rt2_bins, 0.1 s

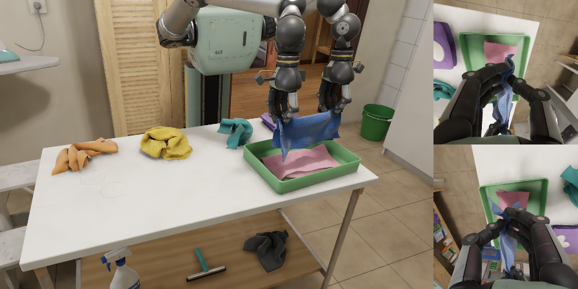R 672 -86 990, 14 -1 -99, -99 2 -14, 5, tips 0 -9 143, 23 7 145, 0 13 147, -23 9 146. L 675 95 991, 14 -1 -99, 99 -1 14, 6, tips 0 10 143, 23 -7 145, 0 -13 146, -23 -9 146. Base. Camera 1327 -592 1374, -78 36 -51, 40 92 3

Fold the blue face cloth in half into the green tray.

0 139 130 127 127 123 130 255 128 128 128 128 128 128 128 128 128 128 128 128 140 130 127 127 123 128 255 128 128 128 128 128 128 128 128 128 128 128 128 128 128 128
